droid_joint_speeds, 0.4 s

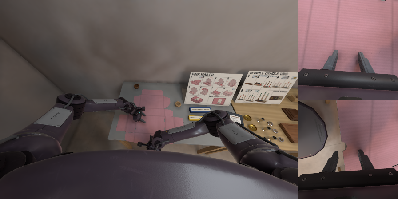R joints 49 13 -122 89 -36 -58 64, 278 -15 7, 34 0 -94, 94 0 34, 50. L joints 58 25 -114 62 -25 14 40, 462 66 18, 0 -51 -86, -100 0 0, 49. Torso joints 945. Base. Camera 122 5 824, 56 3 -83, 5 -100 0

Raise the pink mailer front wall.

[0.01, 0.02, 0.04, 0.00, -0.03, 0.01, 0.00, 0.55, 0.00, 0.00, 0.00, 0.00, 0.00, 0.00, 0.00, 0.55, 0.000, 0.000, 0.000, 0.000]
